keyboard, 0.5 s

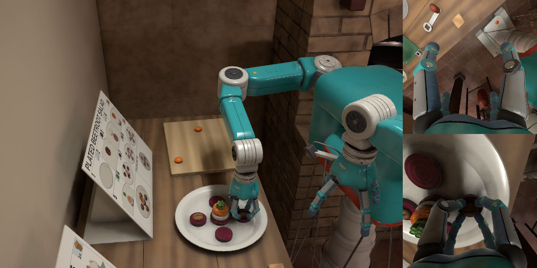R 124 806 835, 1 100 0, 75 -1 -66, 27, tips 0 -19 124, 21 0 124, 0 22 124, -21 0 123. L 298 558 595, 0 100 0, -24 0 97, 126, tips 0 73 123, 73 0 123, 0 -73 123, -73 0 123. Base. Camera 835, 0 54 84, 100 0 0

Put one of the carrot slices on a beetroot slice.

R> a1 r28 w1 z18 thumb 0 -10 0 index 8 0 0 middle 0 7 0 ring -8 0 0
